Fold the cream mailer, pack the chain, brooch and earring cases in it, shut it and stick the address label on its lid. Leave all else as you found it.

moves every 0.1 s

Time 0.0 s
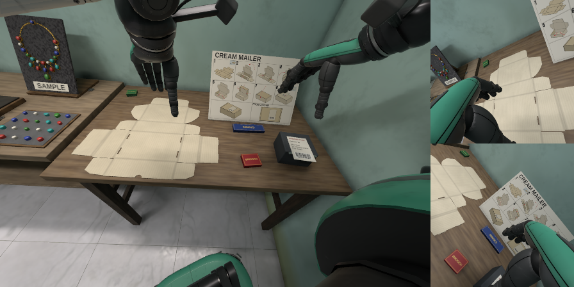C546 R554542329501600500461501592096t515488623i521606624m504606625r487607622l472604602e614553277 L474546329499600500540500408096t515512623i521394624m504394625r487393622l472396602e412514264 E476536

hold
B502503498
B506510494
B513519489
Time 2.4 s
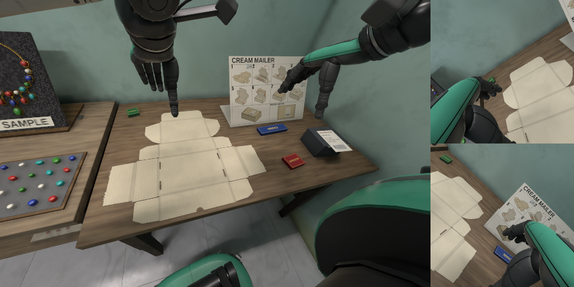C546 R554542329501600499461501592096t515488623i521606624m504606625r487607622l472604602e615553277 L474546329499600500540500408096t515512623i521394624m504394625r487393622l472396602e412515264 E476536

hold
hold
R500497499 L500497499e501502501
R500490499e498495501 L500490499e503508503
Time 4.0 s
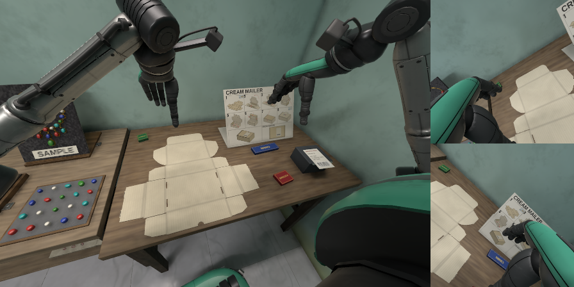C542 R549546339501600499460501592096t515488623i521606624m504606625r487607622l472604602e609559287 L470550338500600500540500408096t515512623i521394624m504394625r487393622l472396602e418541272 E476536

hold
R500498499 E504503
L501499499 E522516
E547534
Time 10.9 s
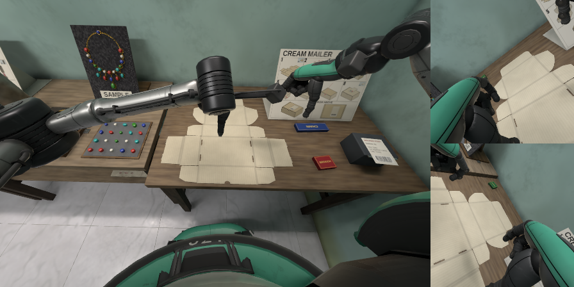C554 R555572337501600499440501580057t515497625i515595626m506544574r490541566l479539560e618558259 L502580326500600508501508400043t516496624i515420611m506456574r490460566l478461560e419549291 E493549

R467539520502480501500t500522502i501476500m500500497r500500497l500500497e481522520 L500544474502504500500t500489485
R467539520502480501500t500504500i500499500m501500500r500499500l501500500 L499545475502504500500t501488490i500503499
R468539520501480501500t500491498i500513499m500500502r500500501l500500501 L500545475502505500500t500489501i501511497m500500498r500500498l501499498
R468540520501480500500m500500502 L500544475502505500500t499503500i500500499m500501500r501500500l501500500
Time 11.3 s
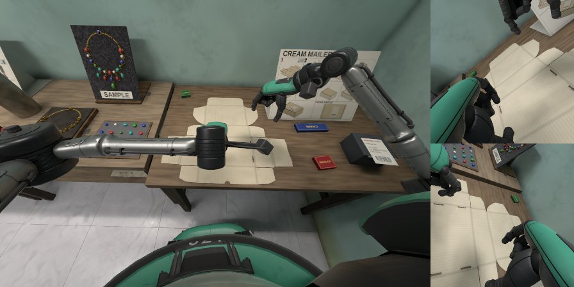C554 R541589345500600499419500559051t515502625i515593626m506544574r490540566l479539559e609568268 L502599315500599511495511401024t516481615i517428607m506456573r490460565l479461559e416559286 E493549

R468540520501480500500l500500501 L499544474502504500500t499502497i500500499m500500501
R468539519501480501500 L499545474503504499500t500502493i499494501r500500501l500500501
R467539519501479501500 L500545475503504499500
R467539520501479500500 L500541476502504500500t501500496
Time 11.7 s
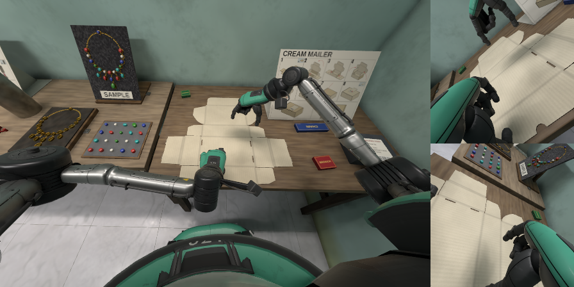C554 R527606353500600499405500532057t515497624i515596626m506544574r490540566l479539560e596575278 L502618305502599515489515402030t516484609i516422608m506456574r490460566l479461560e413568280 E493549

R468539520501480500500 L500526485t500500498
R470537518502482501500
R480523511502488501500
L500499500
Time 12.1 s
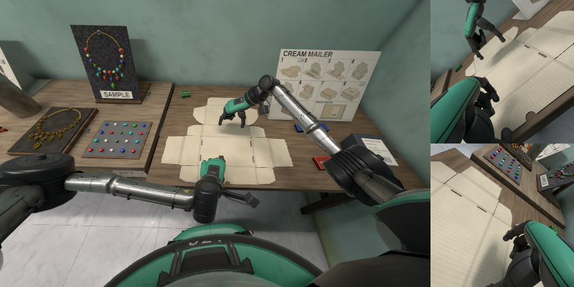C554 R517618359499600500401499511057t515497624i515596626m506544574r490540566l479539560e581577286 L502623302502599515488515402030t516484607i516422608m506456574r490460566l479461560e413571277 E493549

hold
hold
R500500500
hold
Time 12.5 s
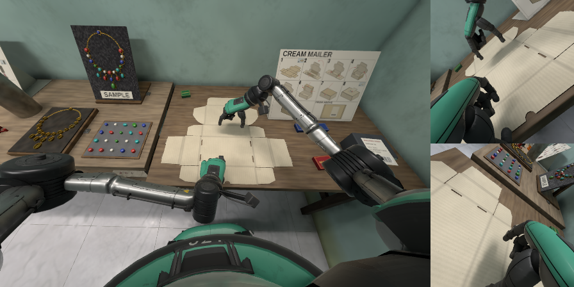C554 R517618359499600501401499511057t515497624i515596626m506544574r490540566l479539560e581577287 L502623302502599515488515402030t516484607i516422608m506456574r490460566l479461560e413571278 E493549

R499500501
R500500501 L499499501
hold
hold
hold
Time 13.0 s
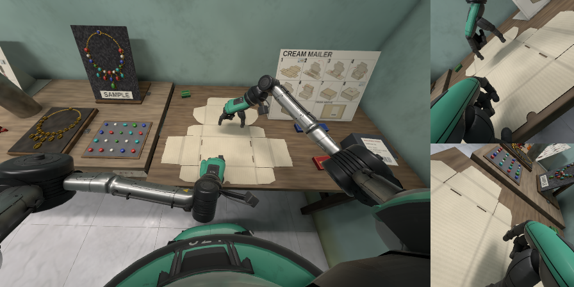C554 R517618360499600501401499511057t515497624i515596626m506544574r490540566l479539560e581577287 L502623303502599515488515402030t516484607i516422608m506456574r490460566l479461560e413571278 E493549

R496511500499500499500 L500512501501500500500
R493522500 L500522502
R494525499 L500522501500501500500e502504498
R498521499 L500514500
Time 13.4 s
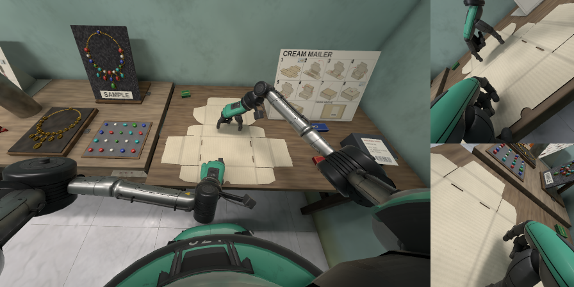C554 R516624360500600500401500511057t515497624i515596626m506544574r490540566l479539560e578579287 L502628303502599516488516402030t516484607i516422608m506456574r490460566l479461560e413573277 E493549

R500517500 L500506500
R501513500
R502512499
R502512499t499502501 L500502501
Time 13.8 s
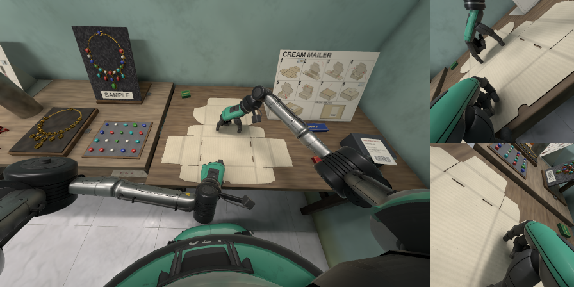C554 R515628361500600501401500511059t515496624i515596625m506544574r490540566l479539560e577579288 L502631304502599516487516402029t516483607i516422608m506456574r490460566l479461560e414573277 E493549

hold
Rt499503501 L500502502
L500502503t501502500
R502513499t499504501i500497501 L500502508
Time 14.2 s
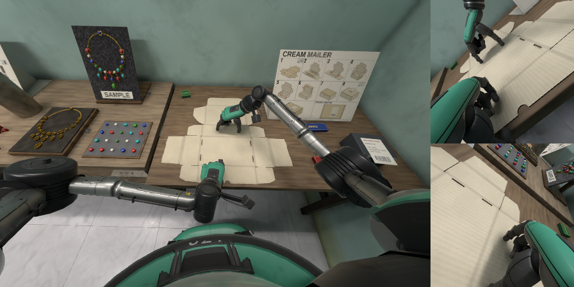C554 R515628361500600501401500511059t515496625i515596626m506544574r490540566l479539560e577579288 L502631304502599516487516402030t515484607i516422608m506456574r490460566l479461560e414573277 E493549

R502514499t500508501i501492501m500500498r500500498l500500498 L500502512
Rt500514501i501487501m500500497r500500497 L500502511
Rt500520501i501481501m500500497l501500497
Rt500519501i501482501m500500497r500500497
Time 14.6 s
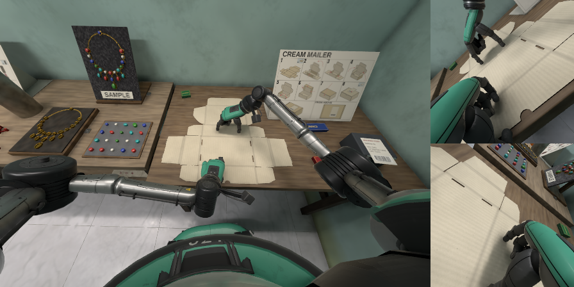C554 R515628361500600501401500511057t515496624i515594626m506544571r490540563l479539557e577579288 L502631306502599515487515402031t516485607i516422608m506456574r490460566l479461560e414572278 E493549

Rt500517501i501485501m500500497r500500497l501501497
Rt500511501i501492501m500500497r500500497 L500503505t501499499
Rt500508501i501496501m500500497r500500497l500500498 L500503507
Rt500506501i501498501m500500497l500500498 L500503510t501498499
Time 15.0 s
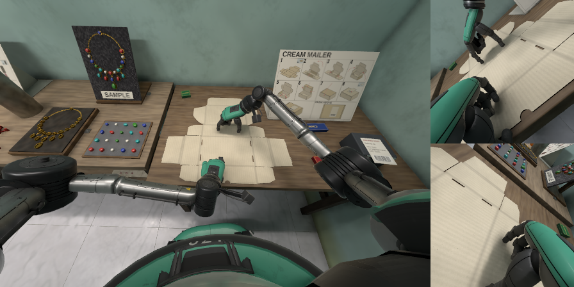C554 R515628361499600501401499511056t515497624i514592626m506544567r491540559l479540554e577579288 L502631307502599515486515402032t516486607i516422608m506456574r490460566l479461560e414572278 E493549

Rt500505501i501499500r499501499l500501499 L500503510501499500500
Rt501504501i501500500m500500501r499501500l500501500
Rt501504501m500500502r500501502l500500502 Lt500496499
Rt501503500i501501500m500500503r500500502
Ri501502500r500500502l500499502 Lt500495498
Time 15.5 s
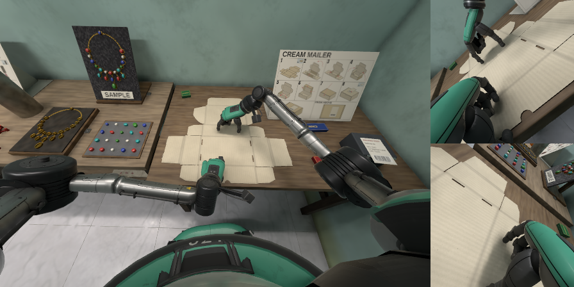C554 R515628361500600501401500511056t515497624i514592626m506544568r490541561l479540555e577579288 L502631307502599515487515402032t516486608i516422608m506456574r490460566l479461560e414572278 E493549

Rt501502500m500500503r500500502l500499502 L500503508
Ri501502500r500500502 L500503507t500495498
Rt501502501m500500502r500500502l501500502 Lt500495498
L500502507502500500500
